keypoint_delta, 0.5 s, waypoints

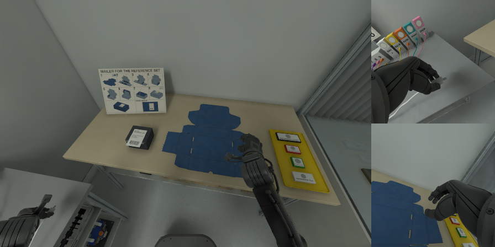R 232 497 335, -2 85 52, 48 -45 75, 21, tips 13 22 104, 20 56 106, 5 57 105, -8 34 56, -18 33 50. L -492 592 101, 4 97 26, 99 0 -17, 8, tips 12 -29 105, 21 -48 106, 5 -50 105, -8 -36 47, -18 -35 43. Base. Head 0 48. Camera 1513, 0 74 67, 100 0 0

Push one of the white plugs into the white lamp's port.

R501501501502497503498501496t500499501i500500500m500500500l501500499 L501500501492500501508499498t503482494i498510496m500507497r500500500l501501501 B499564573
